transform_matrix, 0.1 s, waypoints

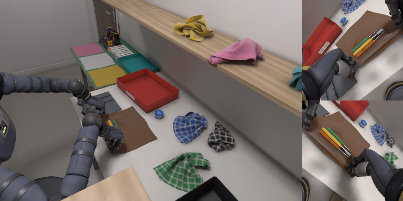R 518 -142 845, -16 -1 -99, 95 26 -15, 0, tips 14 41 125, 22 50 125, 2 51 125, -12 46 122, -27 49 109. L 498 67 846, -16 -1 -99, -98 8 15, 0, tips 15 -40 125, 25 -49 125, 6 -51 126, -10 -43 56, -22 -42 51. Base. Camera 429 -760 1588, 33 71 -62, 91 -42 1
right matrix: -0.262 0.952 -0.156 0.518 0.965 0.263 -0.014 -0.142 0.028 -0.154 -0.988 0.845; gripper: 0.000; thumb: 0.014 0.041 0.125; index: 0.022 0.050 0.125; middle: 0.002 0.051 0.125; ring: -0.012 0.046 0.122; little: -0.027 0.049 0.109
left matrix: -0.080 -0.985 -0.155 0.498 -0.997 0.083 -0.011 0.067 0.024 0.154 -0.988 0.846; gripper: 0.000; thumb: 0.015 -0.040 0.125; index: 0.025 -0.049 0.125; middle: 0.006 -0.051 0.126; ring: -0.010 -0.043 0.056; little: -0.022 -0.042 0.051
base: 0.000 0.000 0.000

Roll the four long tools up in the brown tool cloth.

right matrix: -0.262 0.948 -0.182 0.533 0.965 0.263 -0.019 -0.141 0.030 -0.180 -0.983 0.855; thumb: 0.019 0.077 0.105; index: 0.018 0.030 0.116; middle: 0.005 0.040 0.121
left matrix: -0.080 -0.980 -0.182 0.513 -0.996 0.084 -0.016 0.069 0.031 0.180 -0.983 0.856; thumb: 0.020 -0.078 0.105; index: 0.018 -0.031 0.117; middle: 0.004 -0.032 0.114; ring: -0.010 -0.042 0.056; little: -0.021 -0.042 0.051
